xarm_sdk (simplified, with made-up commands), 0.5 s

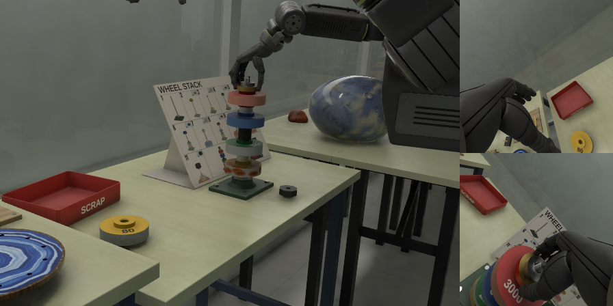R 476 -394 1023, 0 0 -100, 100 -4 0, 47, tips 13 9 105, 17 69 105, 3 69 105, -10 65 102, -24 66 92. L 566 -52 1225, 0 0 -100, -100 0 0, 81, tips 13 10 103, 18 -89 104, 3 -90 105, -11 -90 102, -24 -88 86. Base. Camera 112 876 1207, 29 -92 -27, -95 -31 5
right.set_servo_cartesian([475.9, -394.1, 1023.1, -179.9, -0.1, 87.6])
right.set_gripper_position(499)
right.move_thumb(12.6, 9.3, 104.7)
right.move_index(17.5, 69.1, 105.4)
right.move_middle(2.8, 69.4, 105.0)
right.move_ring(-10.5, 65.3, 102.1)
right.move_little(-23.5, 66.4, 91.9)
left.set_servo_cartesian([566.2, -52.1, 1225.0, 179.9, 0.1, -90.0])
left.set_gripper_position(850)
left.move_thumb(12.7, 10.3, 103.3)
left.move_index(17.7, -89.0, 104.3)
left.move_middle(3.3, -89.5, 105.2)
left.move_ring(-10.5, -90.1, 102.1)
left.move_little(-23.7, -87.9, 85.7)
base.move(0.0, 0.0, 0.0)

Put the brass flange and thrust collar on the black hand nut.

right.set_servo_cartesian([476.1, -393.8, 1053.1, -179.9, -0.1, 87.7])
right.set_gripper_position(325)
right.move_thumb(15.1, 40.3, 97.2)
right.move_index(17.5, 48.9, 101.9)
right.move_middle(3.5, 57.0, 103.1)
right.move_ring(-10.4, 61.1, 102.0)
right.move_little(-23.5, 63.4, 91.9)
left.set_servo_cartesian([566.3, -52.2, 1225.0, 179.8, 0.1, -90.0])
base.move(0.1, -0.1, 0.0)
